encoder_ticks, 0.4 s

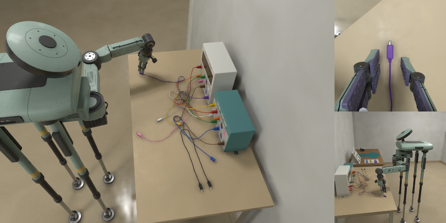R joints -99 99 90 83 -88 -100 -126, 496 525 59, -19 14 -97, 60 80 0, 34. Torso joints 608. Base. Camera 474 -804 1175, 9 63 -77, 99 -14 0
924,3174,3067,2987,1051,912,616,34,608,0,0,2048

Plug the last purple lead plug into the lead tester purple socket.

922,3151,3096,2998,1068,943,608,23,608,0,0,2048
